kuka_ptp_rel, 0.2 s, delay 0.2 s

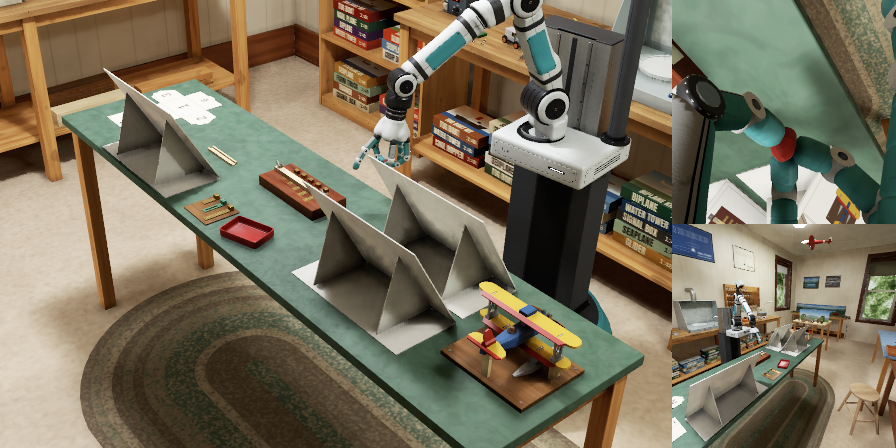R joints 26 14 112 5 43 -114, 531 -210 118, 19 -3 -98, 9 100 -1, 11, tips 0 -14 131, 89 -29 145, 7 11 132, -8 11 131, -90 -29 145. Torso joints 592. Base. Camera 2315 1342 1395, -60 -59 -53, -70 71 0

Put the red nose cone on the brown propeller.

PTP_REL {A1 -6.36, A2 -3.80, A3 4.41, A4 -0.15, A5 -4.74, A6 1.88}
GRIP(0.0)
